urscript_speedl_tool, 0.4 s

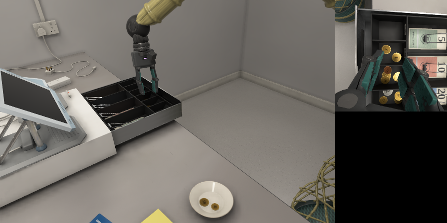R -108 405 827, 6 96 -28, -95 -3 -31, 40. Camera 527, -4 53 85, 100 8 0

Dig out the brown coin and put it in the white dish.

speedl(in_tool([-0.001, -0.002, 0.018, 0.21, -0.23, -0.59]), a=5)
rq_move(164)
